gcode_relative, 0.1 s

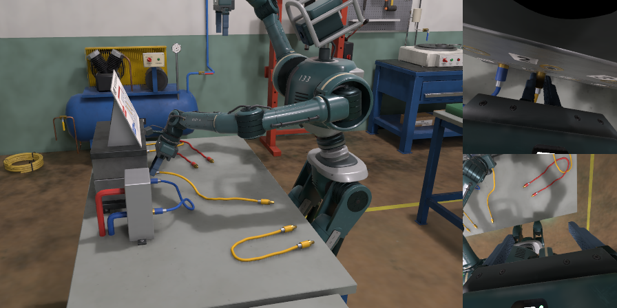R 343 -230 1369, 1 0 -100, 0 -100 0, 110. L 641 0 917, 48 0 -88, 0 -100 1, 16. Base. Camera 689 1404 1517, -21 -91 -36, -97 23 1

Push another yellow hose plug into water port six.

T2 G91 G1 X0.0 Y0.0 Z0.0 A0.0 B0.0 C0.0 S8.0
